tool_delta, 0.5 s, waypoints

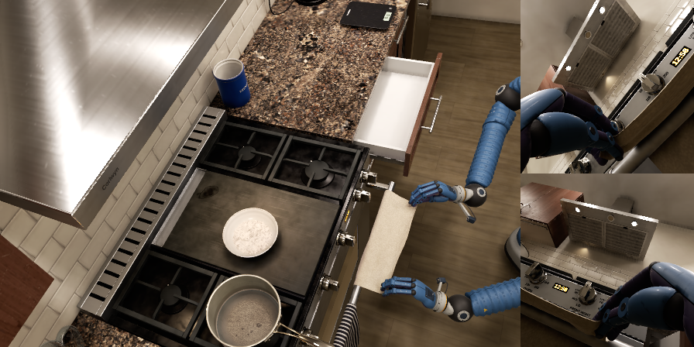R 300 1547 958, -95 22 -20, -25 -96 11, 0, tips 5 40 142, 16 41 141, 8 50 147, -11 43 138. L 149 1545 647, -94 27 20, 25 96 -11, 0, tips 12 -41 143, 22 -49 142, 6 -52 142, -10 -44 137. Camera 2310, -14 79 60, 99 17 0

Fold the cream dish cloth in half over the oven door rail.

R496481505493500495500t513528495i501487493m497484490r500500500 L498518505508499498500t505473494i497514493m500509496
